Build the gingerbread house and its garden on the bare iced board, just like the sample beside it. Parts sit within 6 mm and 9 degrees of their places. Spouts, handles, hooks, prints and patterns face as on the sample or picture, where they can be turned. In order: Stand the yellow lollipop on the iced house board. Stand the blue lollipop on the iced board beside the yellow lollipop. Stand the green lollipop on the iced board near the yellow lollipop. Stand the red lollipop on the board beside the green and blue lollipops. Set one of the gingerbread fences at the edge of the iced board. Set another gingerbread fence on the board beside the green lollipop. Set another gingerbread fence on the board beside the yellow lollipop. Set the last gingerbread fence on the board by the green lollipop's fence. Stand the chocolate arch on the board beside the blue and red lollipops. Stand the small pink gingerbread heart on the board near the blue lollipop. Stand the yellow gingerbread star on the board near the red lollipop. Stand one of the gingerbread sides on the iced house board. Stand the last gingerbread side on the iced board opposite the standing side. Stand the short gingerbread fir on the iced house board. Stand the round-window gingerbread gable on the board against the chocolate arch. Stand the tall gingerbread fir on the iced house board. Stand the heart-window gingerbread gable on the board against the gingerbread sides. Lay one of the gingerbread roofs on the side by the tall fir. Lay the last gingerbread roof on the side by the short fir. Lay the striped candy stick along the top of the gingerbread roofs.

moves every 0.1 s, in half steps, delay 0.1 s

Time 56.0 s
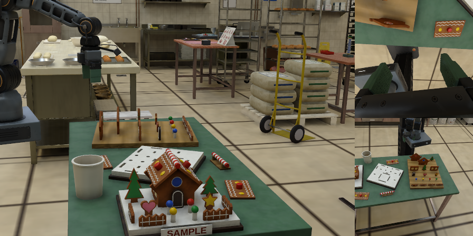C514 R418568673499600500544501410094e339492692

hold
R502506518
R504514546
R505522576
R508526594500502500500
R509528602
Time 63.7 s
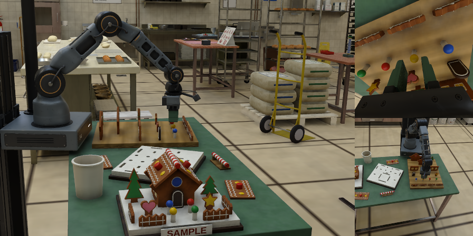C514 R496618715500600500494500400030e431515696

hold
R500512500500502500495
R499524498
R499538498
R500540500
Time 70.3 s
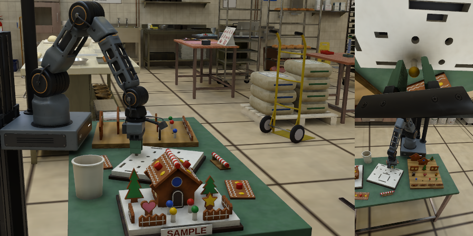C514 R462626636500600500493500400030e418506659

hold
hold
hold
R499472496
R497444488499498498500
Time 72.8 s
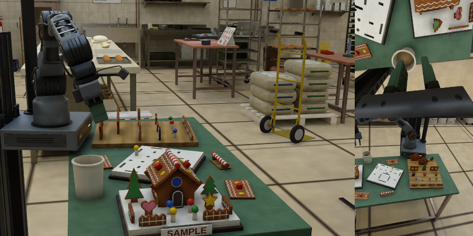C514 R445575552530595508526500403030e398516626

R495504467
hold
hold
hold
R511498527498500501500
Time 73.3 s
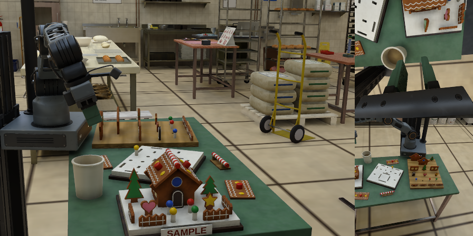C514 R443574544533594510528500404030e398525619

R522498558498500504500
R531506585499500506500
R534522598499500506500
R536530604499500506500
R537528605497500507500
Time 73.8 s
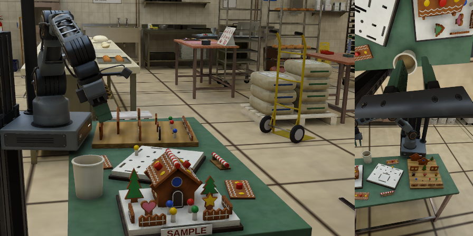C514 R449576559530595509528500404030e399512631

R537528605498500508500
R537530603500500507500
R536530604500500507500
R536530604499500506500
R537528605499500506500
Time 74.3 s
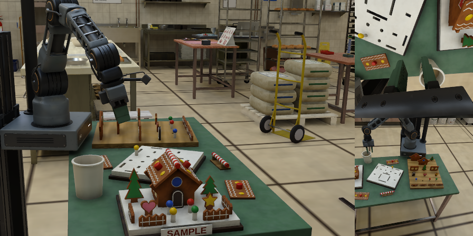C514 R458584586524597507528500404030e401502647

R537528605499498506500
R537530605497498507500
R537530603500500507500
R537528603500500507500
R537528603499500506500
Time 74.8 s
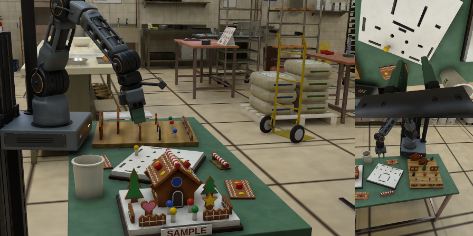C514 R468592614518598505528500404030e403499658

R537528605499500506500
R537530605499500506500
R537530605499500506500
R536530604499500506500
R536528604500500507500
